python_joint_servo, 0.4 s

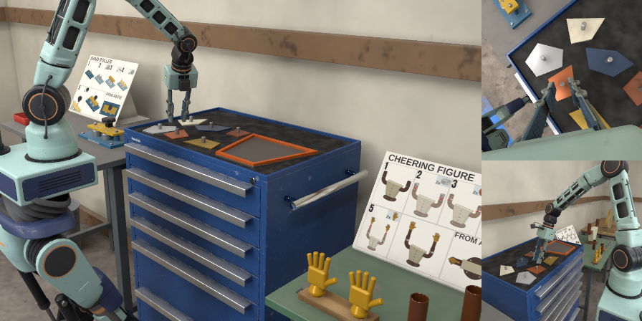R joints 38 18 32 114 16 45 -86, 484 24 72, 14 35 -93, 92 -38 0, 32. Torso joints 379. Base. Camera -582 -1319 501, 68 66 -33, 70 -71 0
arm.servo_j([0.659, 0.317, 0.562, 1.995, 0.287, 0.793, -1.498])
arm.gripper.move(0.032)
torso.move(0.379)
base.move(0.000, 0.000, 0.000)

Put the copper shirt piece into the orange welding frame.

arm.servo_j([0.664, 0.319, 0.561, 2.002, 0.289, 0.786, -1.508])
